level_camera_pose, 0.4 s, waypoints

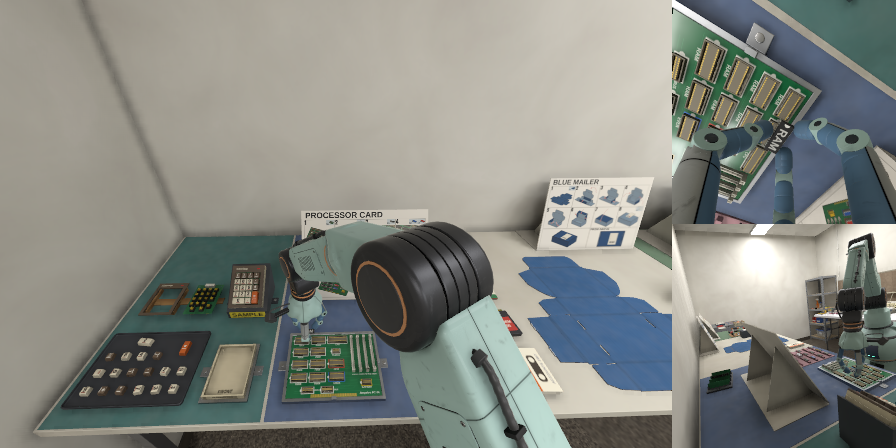R -78 630 408, 1 100 -1, -3 1 100, 24, tips 0 -21 146, 17 10 146, -17 10 146. Base. Camera 690, 0 56 83, 100 0 0
R480658352501600499497501600024t500500500i500500500m500500500 B500500500

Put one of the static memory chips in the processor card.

R477662352500600499496501600023t500501500i500499500m501499500
